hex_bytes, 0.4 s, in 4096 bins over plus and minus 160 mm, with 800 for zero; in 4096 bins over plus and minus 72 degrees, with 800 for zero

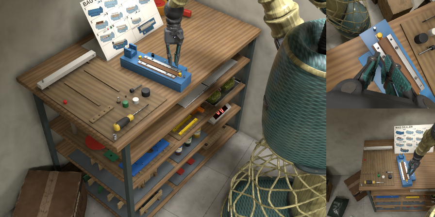R 51 1188 1520, 1 95 -32, -99 -3 -10, 15. Base. Camera 1276, 0 70 71, 100 0 0

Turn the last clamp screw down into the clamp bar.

83A87D8029427CA3E3DDF800800800
